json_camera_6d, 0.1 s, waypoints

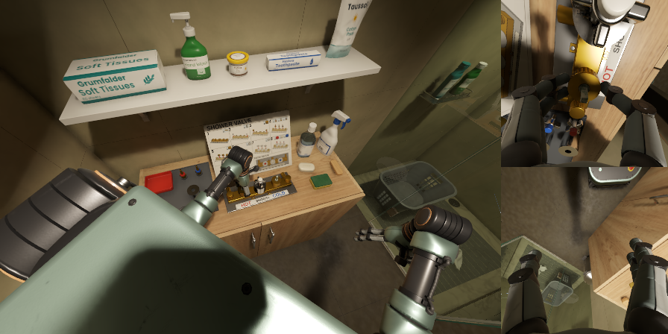R 435 268 605, 0 59 81, -85 -43 31, 126, tips 0 -75 146, 12 74 147, -12 74 147. L -36 103 847, 0 59 81, 46 72 -52, 44, tips 0 31 145, 12 -30 146, -12 -30 146. Base. Head 32 54. Camera 1661, 0 -59 -81
{"right": {"position": [0.435, 0.268, 0.605], "rotation": [-0.529, 0.687, -0.498, -0.849, -0.428, 0.310], "gripper": 0.126, "thumb": [0.000, -0.075, 0.146], "index": [0.012, 0.074, 0.147], "middle": [-0.012, 0.074, 0.147]}, "left": {"position": [-0.036, 0.103, 0.847], "rotation": [0.890, -0.370, 0.266, 0.455, 0.720, -0.523], "gripper": 0.044, "thumb": [0.000, 0.031, 0.145], "index": [0.012, -0.030, 0.146], "middle": [-0.012, -0.030, 0.146]}, "base": [0.000, 0.000, 0.000], "head": [0.557, 0.943]}

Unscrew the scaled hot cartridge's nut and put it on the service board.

{"right": {"position": [0.435, 0.269, 0.605], "rotation": [-0.529, 0.688, -0.497, -0.849, -0.428, 0.310], "gripper": 0.126, "thumb": [0.000, -0.075, 0.146], "index": [0.012, 0.074, 0.147], "middle": [-0.012, 0.074, 0.147]}, "left": {"position": [-0.036, 0.104, 0.847], "rotation": [0.897, 0.358, -0.259, -0.442, 0.726, -0.527], "gripper": 0.044, "thumb": [0.000, 0.030, 0.145], "index": [0.012, -0.029, 0.146], "middle": [-0.012, -0.031, 0.146]}, "base": [0.000, 0.001, -0.002], "head": [0.554, 0.943]}
